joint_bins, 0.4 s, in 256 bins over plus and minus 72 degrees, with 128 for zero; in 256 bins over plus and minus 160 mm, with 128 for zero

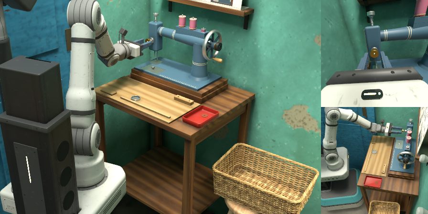R joints -15 13 124 -139 54 154, 668 42 169, 96 -29 -1, -29 -96 -1, 35. Torso joints 224. Base. Camera -974 -716 793, 82 34 -46, 39 -92 1

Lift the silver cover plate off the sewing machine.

129 121 127 147 104 111 60 128 128 128 128
